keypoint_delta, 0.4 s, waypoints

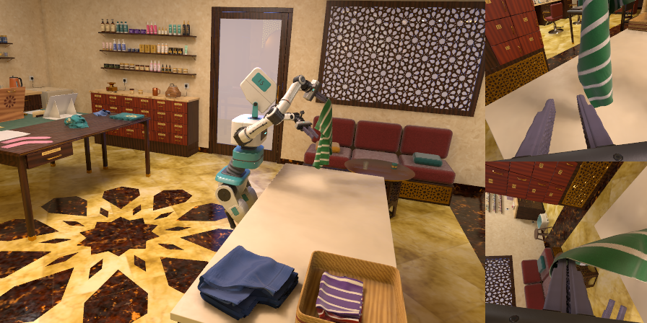R 564 288 2305, 80 50 34, -46 87 -18, 2. L 560 577 2529, 49 41 -77, -84 0 -54, 36. Base. Camera 857, 1 30 95, 100 -5 0

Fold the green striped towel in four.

R500498500497505498501497500 L500502500498498498499498498 B500500500
